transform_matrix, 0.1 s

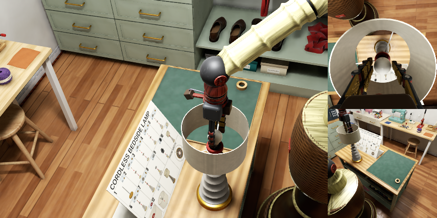R 476 243 393, 0 0 -100, 14 99 0, 55. Base. Camera 385 994 1383, 21 -63 -75, -97 -21 -9
matrix: -0.990 0.138 -0.005 0.476 0.138 0.990 0.003 0.243 0.005 0.002 -1.000 0.393; gripper: 0.055
base: 0.000 0.000 0.000

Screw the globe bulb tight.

matrix: -0.979 -0.206 -0.006 0.477 -0.206 0.979 -0.001 0.243 0.006 0.000 -1.000 0.393; gripper: 0.044
